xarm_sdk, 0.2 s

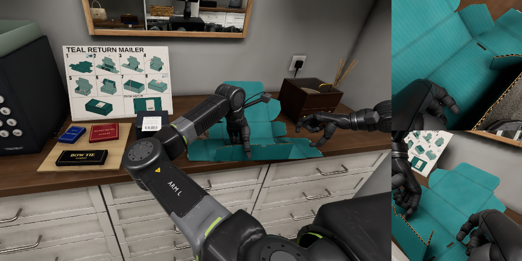R 439 -158 85, 11 43 -89, 90 33 27, 32, tips 16 14 120, 16 79 120, 6 43 73, -9 40 65, -21 39 59. L 460 34 27, -56 -16 -82, -78 44 45, 42, tips 17 -1 124, 16 -74 125, 6 -44 73, -10 -41 65, -21 -39 58. Base. Camera -15 356 485, 79 -21 -58, -22 -97 6
right.set_servo_cartesian([439.2, -158.2, 84.9, 163.3, -20.9, 116.1])
right.set_gripper_position(282)
right.move_thumb(15.6, 14.5, 120.5)
right.move_index(15.7, 79.2, 119.9)
right.move_middle(6.5, 43.3, 72.9)
right.move_ring(-9.4, 40.2, 64.9)
right.move_little(-21.4, 39.5, 58.8)
left.set_servo_cartesian([459.8, 34.0, 27.2, 151.3, -21.6, -108.1])
left.set_gripper_position(375)
left.move_thumb(16.9, -1.4, 124.4)
left.move_index(16.0, -73.7, 124.5)
left.move_middle(6.2, -43.7, 72.9)
left.move_ring(-9.8, -40.6, 65.2)
left.move_little(-21.4, -39.4, 58.4)
base.move(0.0, 0.0, 0.0)

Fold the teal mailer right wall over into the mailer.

right.set_servo_cartesian([423.8, -192.6, 52.5, 157.7, -19.1, 125.1])
right.set_gripper_position(335)
right.move_thumb(14.6, 10.5, 113.5)
right.move_index(14.7, 81.2, 112.0)
right.move_middle(6.5, 43.5, 74.0)
right.move_ring(-9.5, 40.3, 66.0)
right.move_little(-21.4, 39.5, 59.8)
left.set_servo_cartesian([457.5, 34.0, 18.9, 150.2, -21.5, -107.9])
left.set_gripper_position(424)
left.move_thumb(15.4, -4.8, 124.6)
left.move_index(15.0, -89.7, 125.2)
left.move_middle(6.2, -43.7, 73.0)
left.move_ring(-9.8, -40.6, 65.3)
left.move_little(-21.1, -39.5, 58.4)
